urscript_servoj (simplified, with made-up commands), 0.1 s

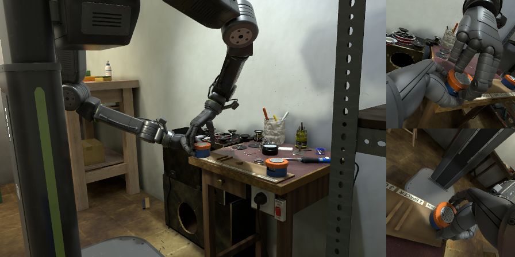R joints 72 7 -123 65 -54 67 54, 383 -24 609, 0 1 -100, -98 19 0, 68, tips 12 -2 105, 20 79 105, 5 78 105, -8 33 55, -18 32 50. L joints -6 19 -40 83 -57 7 140, 384 -15 577, 9 -89 -44, -100 -10 0, 32, tips 13 -7 104, 12 -66 105, 5 -38 53, -9 -36 47, -18 -35 43. Torso joints 622. Base. Camera -233 -819 858, 58 79 -19, 80 -60 -4
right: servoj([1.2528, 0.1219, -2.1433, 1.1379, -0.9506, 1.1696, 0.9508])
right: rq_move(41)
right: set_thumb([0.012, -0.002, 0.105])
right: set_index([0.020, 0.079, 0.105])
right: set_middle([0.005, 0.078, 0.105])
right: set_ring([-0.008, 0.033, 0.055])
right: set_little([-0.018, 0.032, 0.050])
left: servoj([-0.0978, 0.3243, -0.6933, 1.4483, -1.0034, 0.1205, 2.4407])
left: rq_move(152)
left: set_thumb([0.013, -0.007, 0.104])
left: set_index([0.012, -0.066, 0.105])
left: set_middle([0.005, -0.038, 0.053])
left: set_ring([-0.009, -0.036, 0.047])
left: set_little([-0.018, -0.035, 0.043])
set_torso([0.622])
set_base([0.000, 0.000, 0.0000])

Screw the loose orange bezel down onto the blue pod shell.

right: servoj([1.2519, 0.0332, -2.1671, 1.0700, -1.0109, 1.2916, 0.7901])
right: rq_move(63)
right: set_thumb([0.012, 0.001, 0.105])
right: set_index([0.020, 0.074, 0.105])
right: set_middle([0.005, 0.073, 0.105])
left: servoj([-0.0935, 0.3293, -0.7010, 1.4490, -1.0021, 0.1174, 2.4464])
left: rq_move(201)
left: set_thumb([0.015, -0.031, 0.101])
left: set_index([0.015, -0.045, 0.101])
left: set_ring([-0.009, -0.035, 0.047])
set_base([0.000, 0.000, 0.0004])
